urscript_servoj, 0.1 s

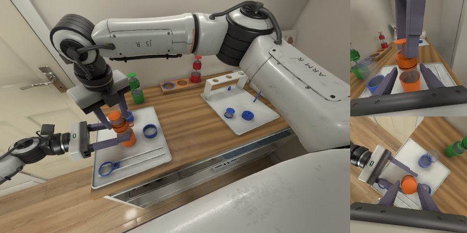R joints 103 4 -92 85 -85 83 51, 464 76 1022, 17 10 -98, 51 -86 -1, 56. L joints 52 58 -73 98 -32 40 -91, 468 73 950, 14 -95 -27, -99 -14 0, 72. Torso joints 375. Base. Head -20 49. Camera 143 -27 1342, 62 -23 -75, -34 -94 0
servoj([1.8032, 0.0718, -1.6061, 1.4812, -1.4871, 1.4422, 0.8861]) # right
rq_move(143) # right
servoj([0.9030, 1.0053, -1.2679, 1.7173, -0.5538, 0.7056, -1.5852]) # left
rq_move(111) # left
set_torso([0.375])
set_base([0.000, 0.000, 0.0000])
set_head([-0.3510, 0.8494])

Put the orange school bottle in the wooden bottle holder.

servoj([1.8280, 0.0697, -1.5839, 1.4655, -1.4627, 1.4694, 0.8749]) # right
servoj([0.9019, 1.0057, -1.2675, 1.7173, -0.5535, 0.7054, -1.5862]) # left
set_base([0.000, 0.000, 0.0002])
